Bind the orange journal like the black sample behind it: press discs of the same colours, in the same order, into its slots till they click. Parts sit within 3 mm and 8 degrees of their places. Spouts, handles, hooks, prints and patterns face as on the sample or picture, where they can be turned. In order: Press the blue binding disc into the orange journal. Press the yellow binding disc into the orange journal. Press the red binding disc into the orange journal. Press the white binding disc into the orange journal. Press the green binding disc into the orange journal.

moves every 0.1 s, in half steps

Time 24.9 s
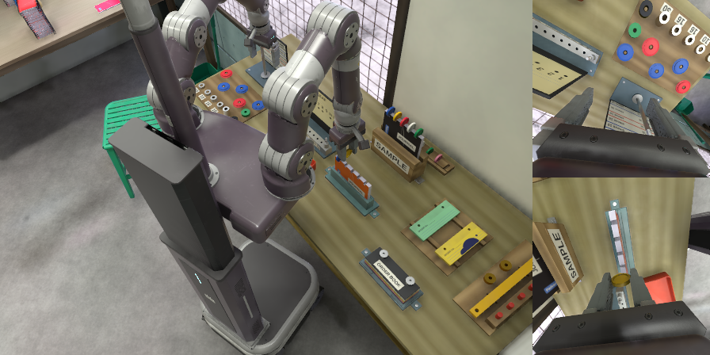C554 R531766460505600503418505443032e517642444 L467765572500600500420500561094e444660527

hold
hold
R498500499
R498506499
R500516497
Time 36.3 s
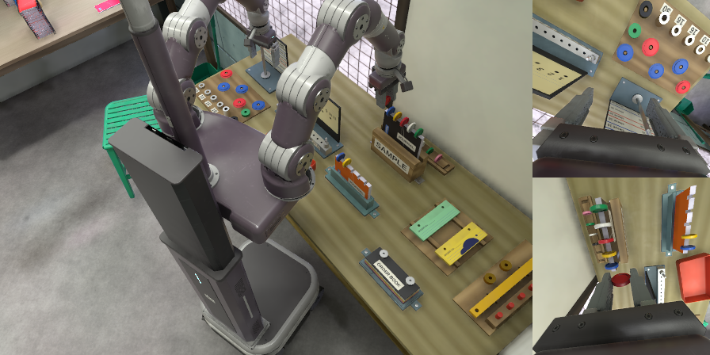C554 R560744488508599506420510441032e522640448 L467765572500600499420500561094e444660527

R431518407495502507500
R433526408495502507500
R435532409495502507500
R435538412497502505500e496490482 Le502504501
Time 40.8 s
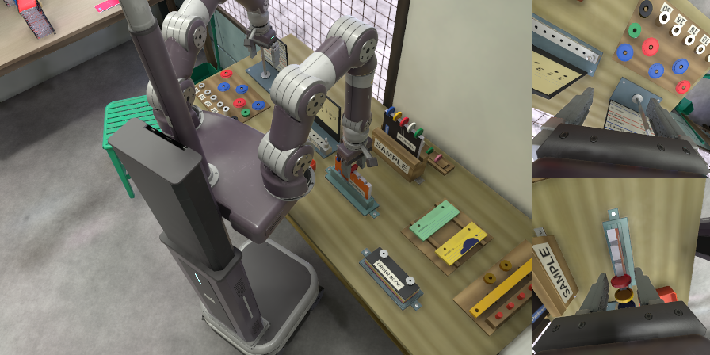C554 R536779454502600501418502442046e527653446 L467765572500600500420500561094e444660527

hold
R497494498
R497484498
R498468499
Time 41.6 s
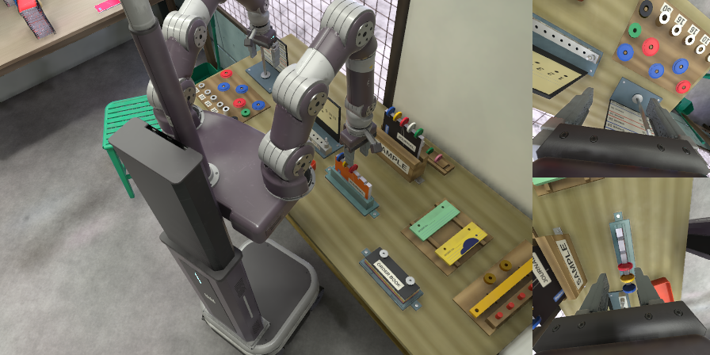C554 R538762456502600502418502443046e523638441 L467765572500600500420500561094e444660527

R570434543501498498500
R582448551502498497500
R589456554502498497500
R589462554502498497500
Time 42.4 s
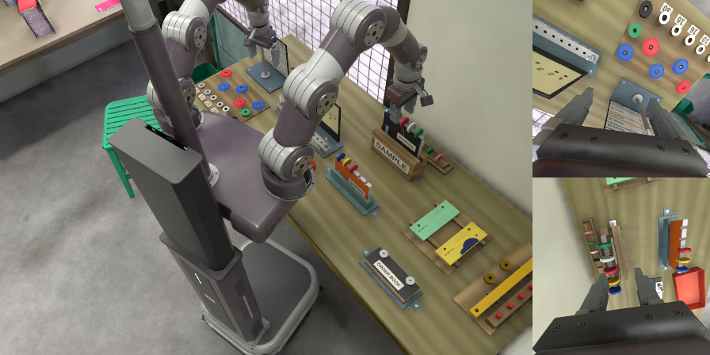C554 R573745478506600504419507441046e530641443 L467765572500600500420500561094e444660527

R594496557503500495500
R591508555503500495500
R577534547
R561558539501500498500
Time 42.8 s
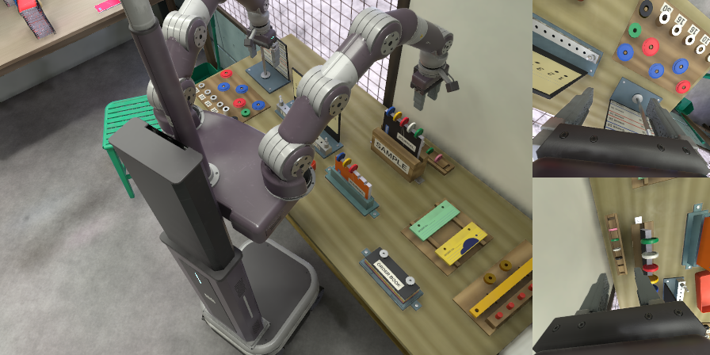C554 R592747490507600506420509441046e540654450 L467765572500600500420500561094e444660527

R537576524499500502500
R519584511499500502500
R505588503499500502500
R498590499498500503500
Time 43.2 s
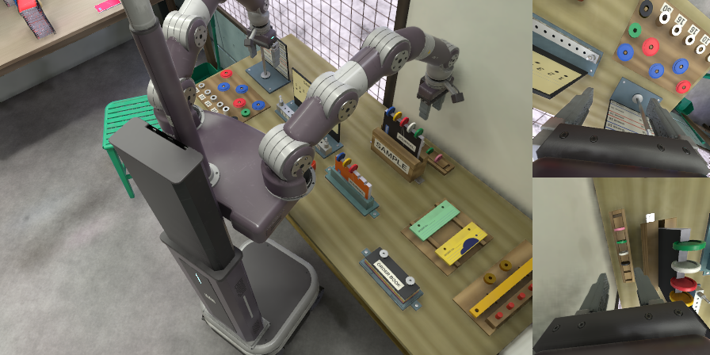C554 R597764494505600504419506441046e548670455 L467765572500600500420500561094e444659527

R497586498
R497586498499500502500
R497582498
R497576498
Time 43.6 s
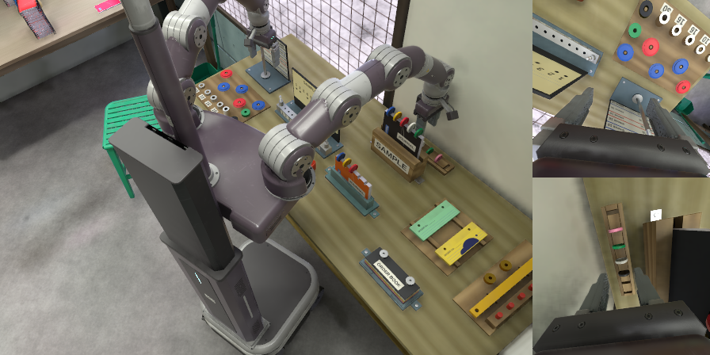C554 R597782494503600502419504441046e551684457 L467765572500600500420500561094e444659527

R497560498500500500500
R497540498
R497520498
hold
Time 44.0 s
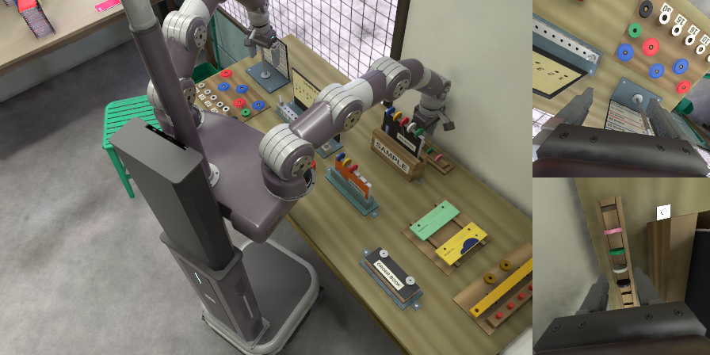C554 R597792494502600502419503441046e552693458 L467765572500600500420500561094e444659527

R498498499
hold
R498500499
R499510502
R500524503
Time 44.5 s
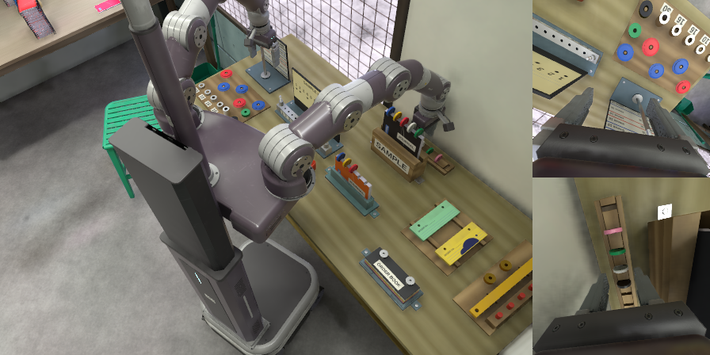C554 R597793494503600502419503441046e552694458 L467765572500600500420500561094e444659527

R499538502
R500544500
R500540500
R498530499
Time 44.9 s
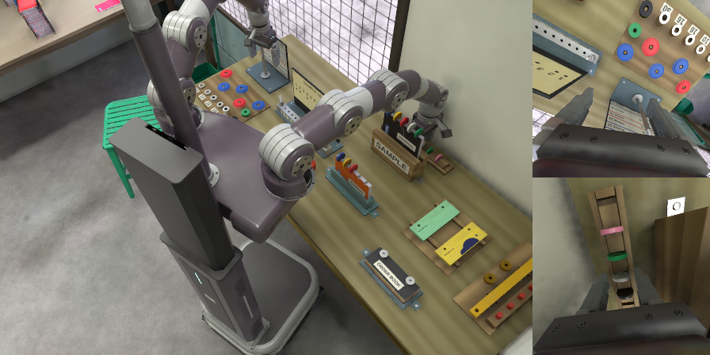C554 R598802494502600502419503441046e552703458 L467765572500600500420500561094e444659527

R497514498
hold
R498498499
R498498499500500500460
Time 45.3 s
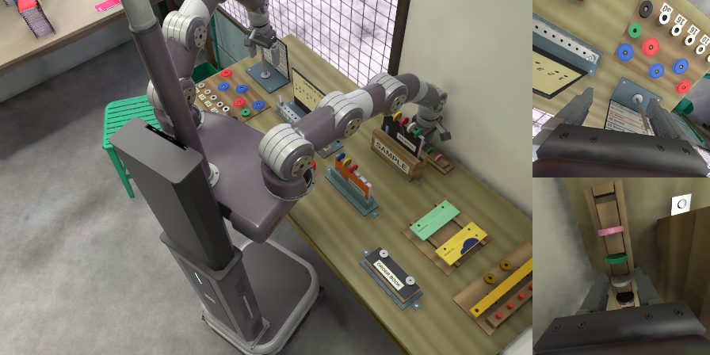C554 R598804494503600502419503441046e552706458 L467765572500600500420500561094e444659527

R498498499500500500460
R498496499500500500468
hold
hold
R498484499
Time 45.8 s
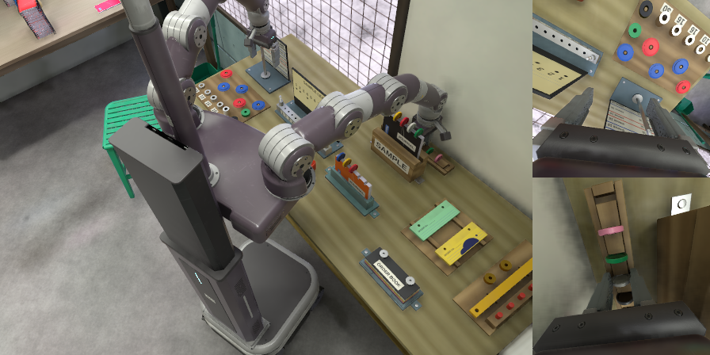C554 R598804494502600502419503441032e552706458 L467765572500600500420500561094e444659527

R498468499
R498448499
R497438498
R497454498
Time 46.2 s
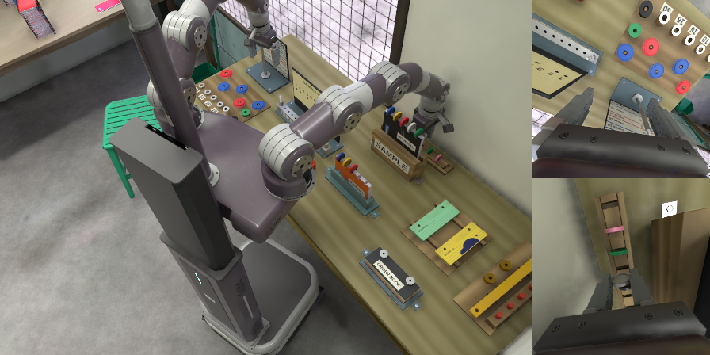C554 R598793495503600502419504441032e552696458 L467765572500600500420500561094e444659527

hold
R498498499500500500500
hold
hold
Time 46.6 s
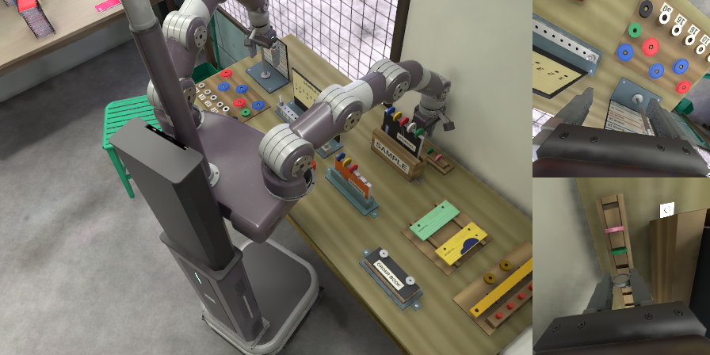C554 R598793495503600502419503441032e552695458 L468765572500600500420500561094e444660527

R497482498
R497466498501500498500
R497444498502500497500
R496426495502500497500
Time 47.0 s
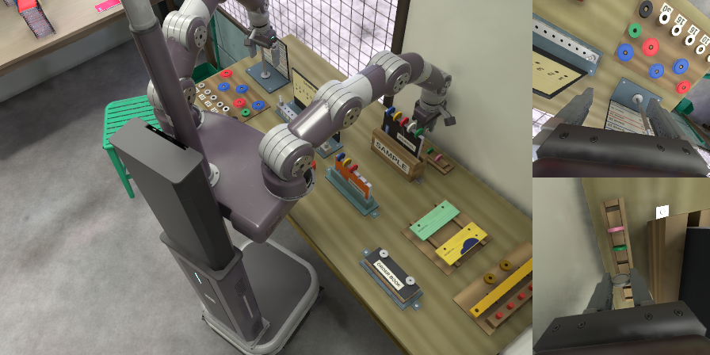C554 R598784494505600504419506441032e551688458 L467765572500600500420500561094e444659527

R496414495502500497500
R495410497502500497500
R497406498502500497500
R497404498502500497500
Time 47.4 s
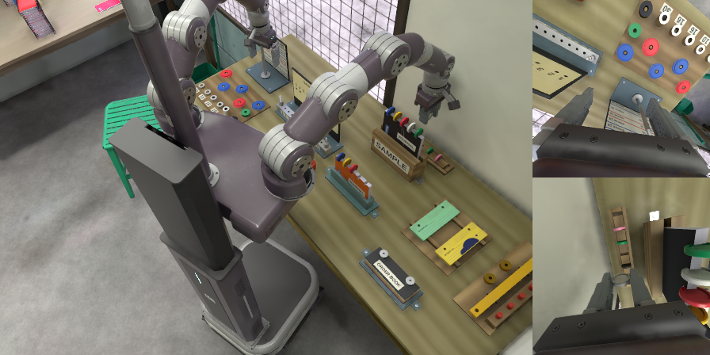C554 R597765494508600506420510441032e548672455 L467765572500600500420500561094e444660527

R493400495503500495500
R484404488503500495500
R465414473
R445432456
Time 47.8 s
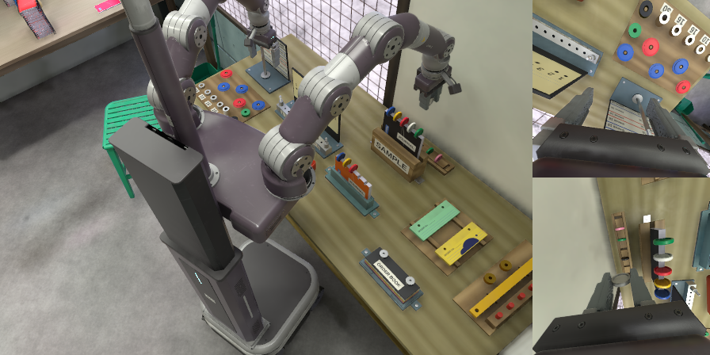C554 R592747490511599508420514441032e541655450 L467765572500600500420500561094e444660527

R427456443
R416480435498500503500
R411496432497500505500
R411504429497500505500
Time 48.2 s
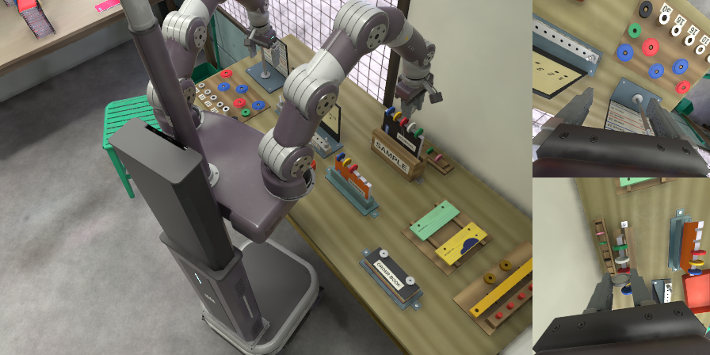C554 R576743477510599507420512441032e530641442 L467765572500600500420500561094e444660527

R411512429495500507500
R412520430495502507500
R413526433495502507500
R414532434495502507500
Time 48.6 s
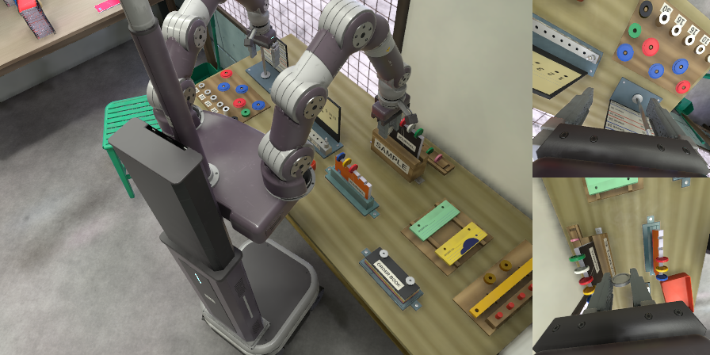C554 R558748463507600505419508442032e523635436 L467765572500600500420500561094e444660527

R417538434495502507500
R419544435497502505500
R429554444497500505500
R444560455497500505500
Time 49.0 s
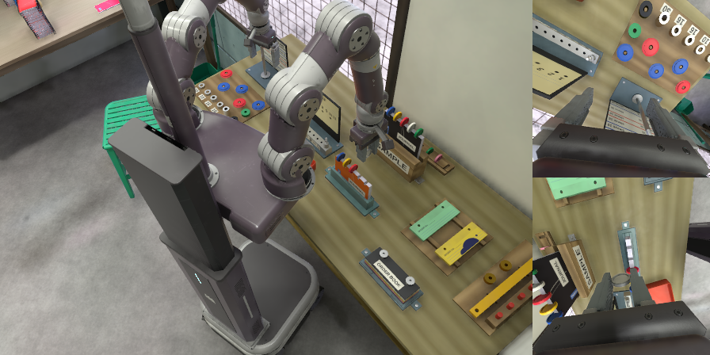C554 R542759450503600502418504442032e521635434 L467765572500600500420500561094e444660527

R467554471
R487538488
R495518497
R497504498
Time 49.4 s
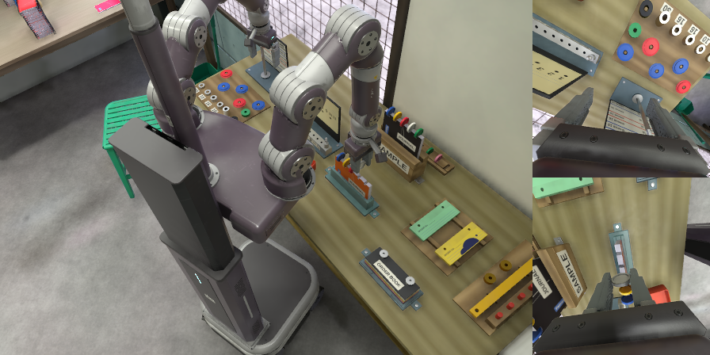C554 R540766448502600501418502442032e526641437 L468765572500600500420500561094e444660527

hold
hold
R498510499
R500524500
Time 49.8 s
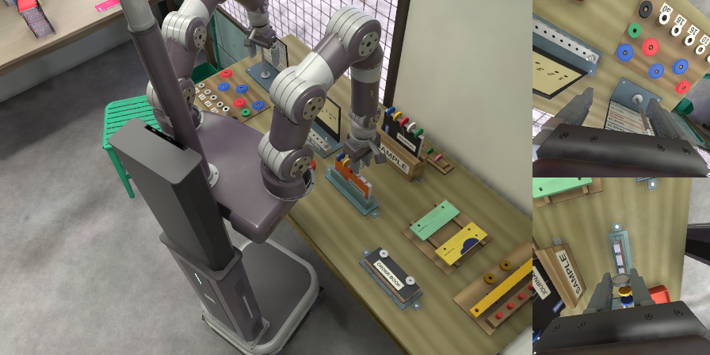C554 R539768448502600501418502442032e526642438 L467765572500600500420500561094e444660527

R501536498
R501540498e520538514 Le500500500
R498534499e510534507 Le500500500
R497524498
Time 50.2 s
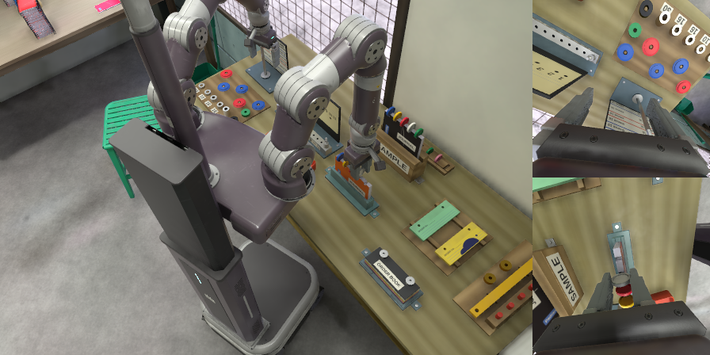C554 R540776448502600501418502442032e530649441 L467765572500600500420500561094e444660527

R497516498
R500516497
R501516498
R498512499
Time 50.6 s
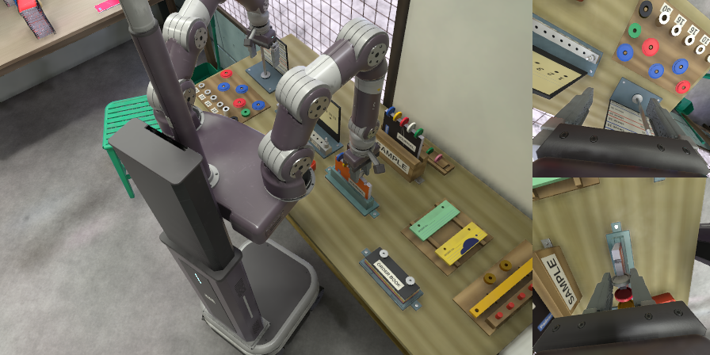C554 R540778448502600501418503442032e532652442 L467765572500600500420500561094e444660527

R498506499
R498500499
R498496499
R498492499
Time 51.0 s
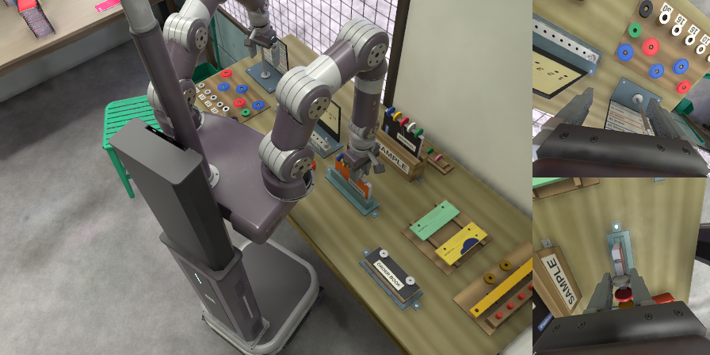C554 R540778448502600502418503442032e532652442 L468765572500600500420500561094e444660527

R498488499
R500488497
hold
hold
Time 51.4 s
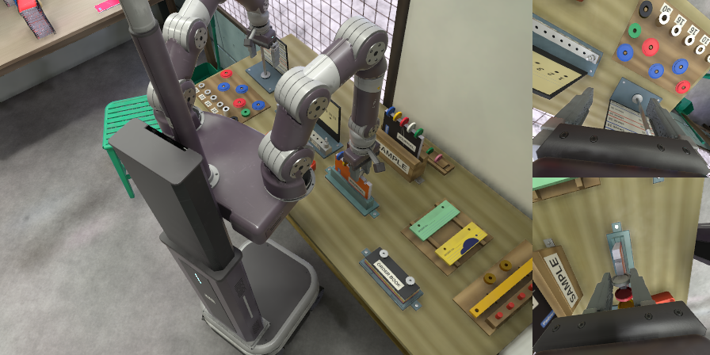C554 R540777448502600502418503442032e531650441 L467765572500600500420500561094e444660527

hold
hold
R498502499
R498506499
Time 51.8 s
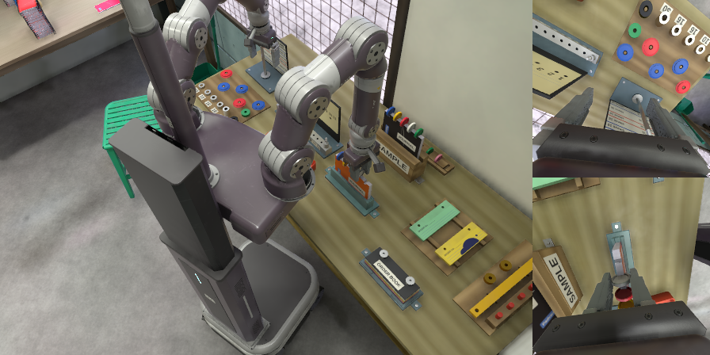C554 R540777448502600502418503442032e531651441 L467765572500600500420500561094e444660527

R498508499
R500508497e513508509 Le502504501
R500508497
R500508497
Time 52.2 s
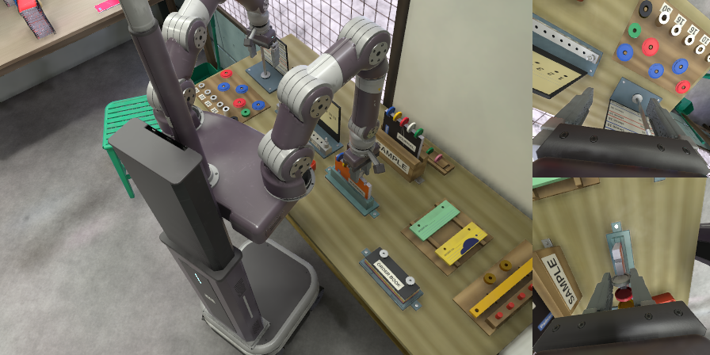C554 R540778448502600502418503442032e533652442 L467765572500600500420500561094e444660527

hold
R500504497500500500514
hold
hold
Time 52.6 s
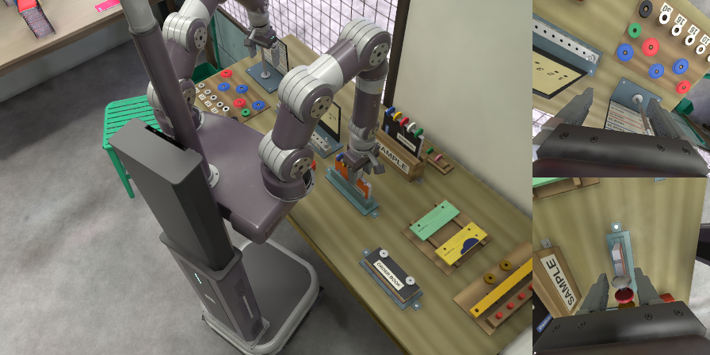C554 R540779448502600501418503442046e533652442 L467765572500600500420500561094e444660527

hold
R497494498
R498482499
R500466500e493470495 Le502504501
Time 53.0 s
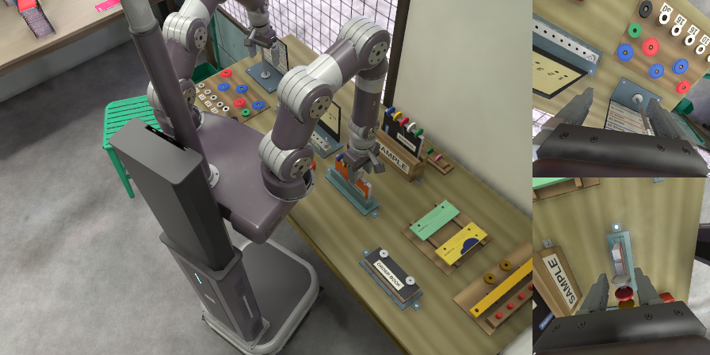C554 R540777448502600502418503442046e532651442 L467765572500600500420500561094e444660527

R503440502
R508418506
R528412515501500498500
R551416529502500497500
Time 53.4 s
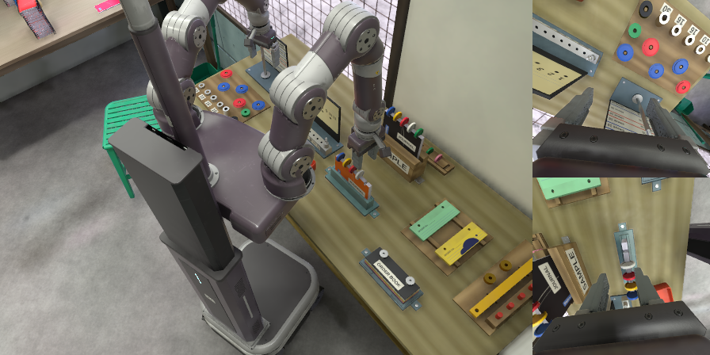C554 R544760451503600502418504443046e525638437 L467765572500600500420500561094e444660527

R573432542502498497500
R584448550502498497500
R590460552503498495500
R592464553503498495500
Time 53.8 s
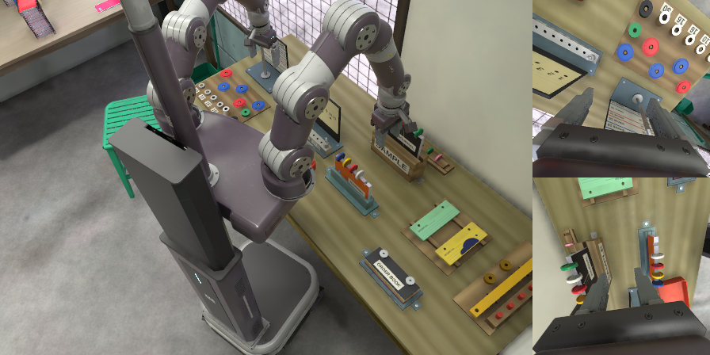C554 R562750461506600504419507441046e524635435 L468765572500600500420500561094e444660527

R592466553503500495500
R592472553505500493500
R592480553505500493500
R595486556505500493500
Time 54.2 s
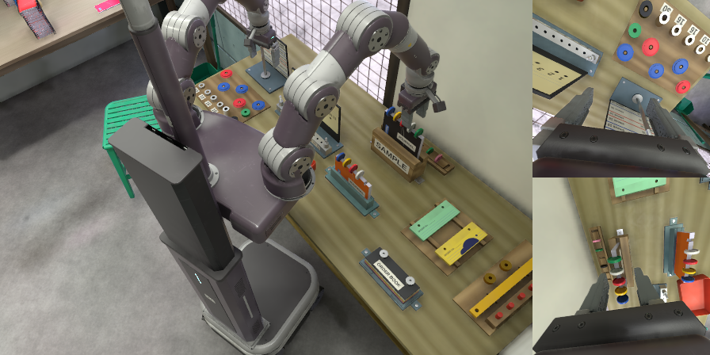C554 R581744473509599506420511442046e532640439 L467765572500600500420500561094e444660527

R595496556
R590508552503500495500
R578532546502498497500
R562556537
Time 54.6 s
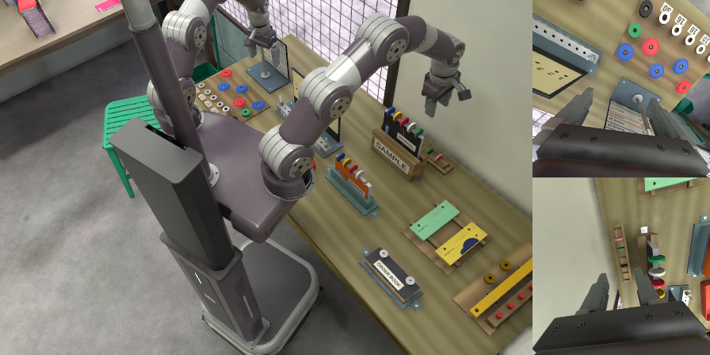C554 R599748484510599507420512441046e542653445 L467765572500600500420500561094e444660527

R538576522500500500500
R519584511498502503500
R506588502498500503500
R500588500498500503500
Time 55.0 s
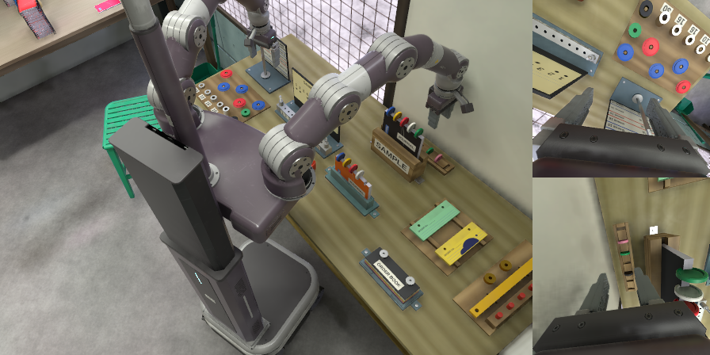C554 R603766486507600505420509441046e550669450 L467765572500600500420500561094e444660527

R497586498
R497584498499500502500
R497582498
R497576498
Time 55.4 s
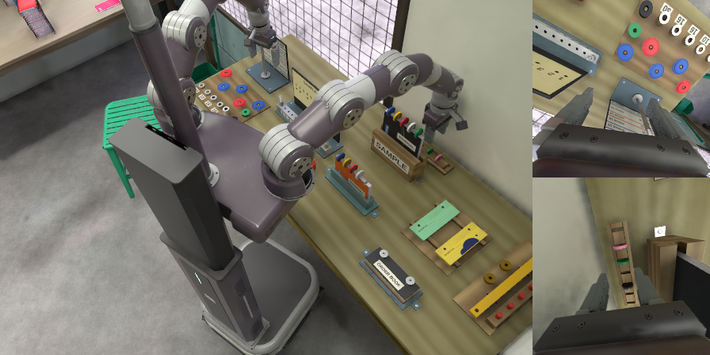C554 R603784486505600504419507441046e554683452 L467765572500600500420500561094e444660527

R497560498
R497540498498500499500
R497520498
hold
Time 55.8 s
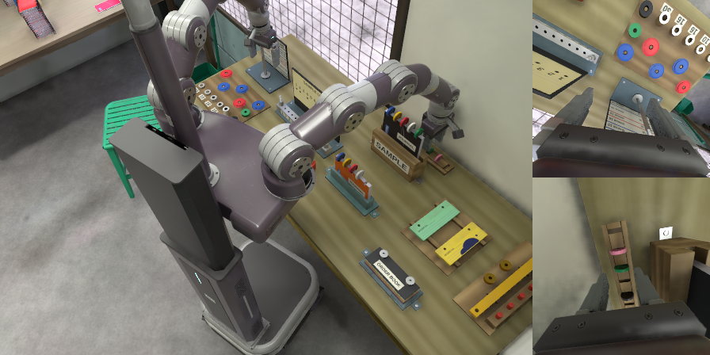C554 R603792486505600503419506441046e554692453 L467765572500600500420500561094e444660527

R497498500
hold
R498500499
R498512499
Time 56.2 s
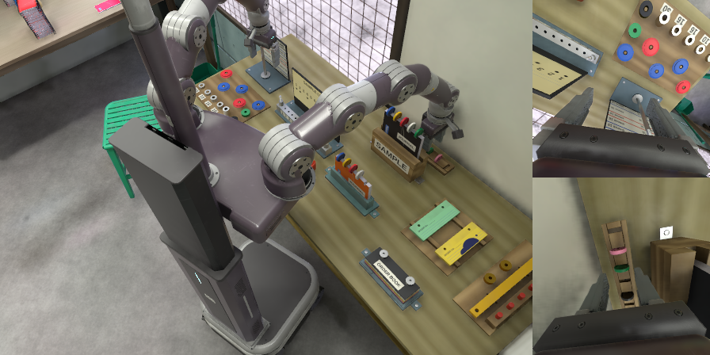C554 R603792486505600504419506441046e554692453 L467765572500600500420500561094e444660527

R500524500
R499538502
R499544502
R498540499
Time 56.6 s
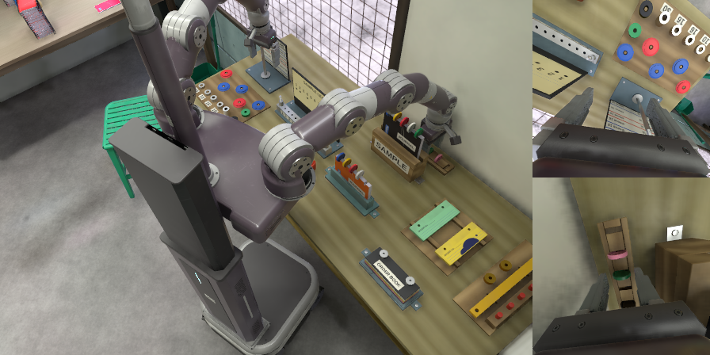C554 R603801487505600503419506441046e555699454 L467765572500600500420500561094e444660527

R498530499
R498516499
hold
hold
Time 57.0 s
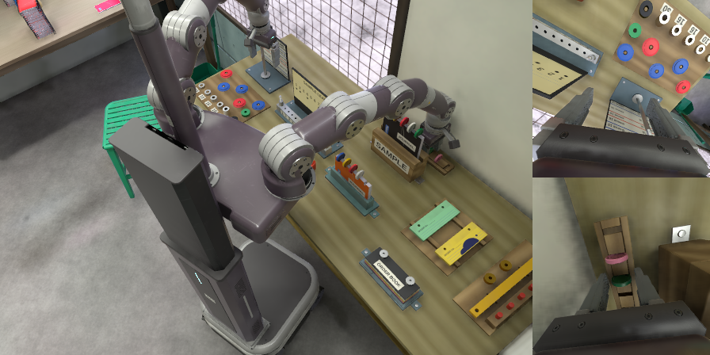C554 R603804487505600503419506441046e555704454 L467765572500600500420500561094e444660527

R498496499500500500460
R498496499500500500460
R498498499500500500461
hold
R498496499
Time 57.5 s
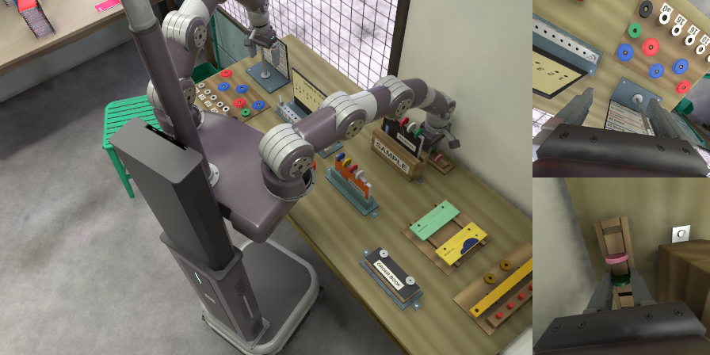C554 R603804487505600503419506441032e555704454 L467765572500600500420500561094e444660527

R498484499
R498468499
R497448498
R497438498
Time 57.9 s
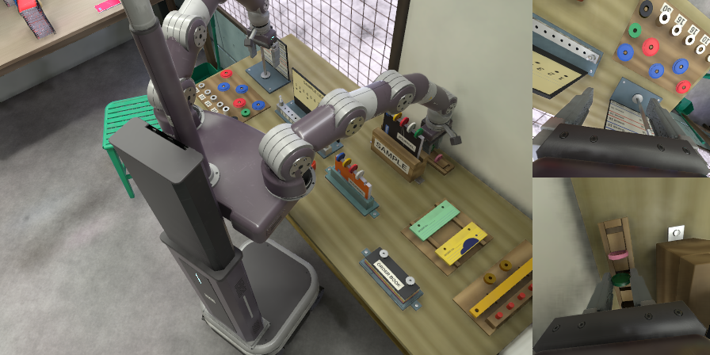C554 R603798487506600504419507441032e555698454 L468765572500600500420500561094e444660527

R497454498
R497480498
hold
R500498500
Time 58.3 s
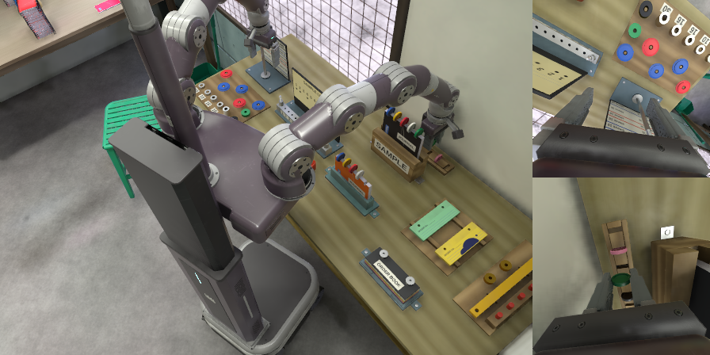C554 R603792487505600503419506441032e554693453 L467765572500600500420500561094e444660527

R498496499
R498484499
R498468499501500498500
R498444499
